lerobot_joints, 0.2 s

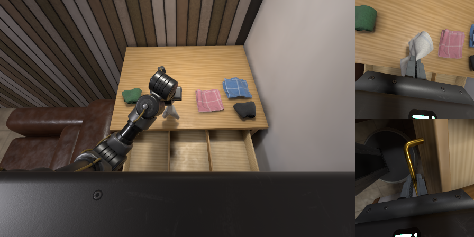R joints -29 8 -45 104 32 -60 -78, 154 -75 741, 17 15 -97, 99 -1 17, 12. L joints 23 0 -40 105 6 -102 34, 526 34 996, 41 -5 -91, -3 -100 4, 2. Torso joints 900. Base. Head 0 62. Camera 115 -1 1577, 47 0 -88, 0 -100 0
{"right_j1.pos": -29.4, "right_j2.pos": 8.1, "right_j3.pos": -45.4, "right_j4.pos": 104.1, "right_j5.pos": 32.2, "right_j6.pos": -60.0, "right_j7.pos": -78.4, "right_grip.pos": 11, "left_j1.pos": 23.1, "left_j2.pos": -0.4, "left_j3.pos": -40.5, "left_j4.pos": 104.6, "left_j5.pos": 6.4, "left_j6.pos": -102.3, "left_j7.pos": 33.8, "left_grip.pos": 2, "t1.pos": 900.5, "forward.pos": 0.0, "left.pos": 0.0, "turn_left.pos": 0.0, "pan.pos": 0.0, "tilt.pos": 62.0}

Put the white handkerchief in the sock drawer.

{"right_j1.pos": -30.2, "right_j2.pos": 7.7, "right_j3.pos": -45.1, "right_j4.pos": 104.4, "right_j5.pos": 31.8, "right_j6.pos": -60.9, "right_j7.pos": -77.4, "right_grip.pos": 0, "left_j1.pos": 23.1, "left_j2.pos": -0.3, "left_j3.pos": -40.5, "left_j4.pos": 104.7, "left_j5.pos": 6.4, "left_j6.pos": -102.4, "left_j7.pos": 33.8, "left_grip.pos": 0, "t1.pos": 900.4, "forward.pos": -0.2, "left.pos": 0.0, "turn_left.pos": 0.0, "pan.pos": 0.0, "tilt.pos": 61.9}
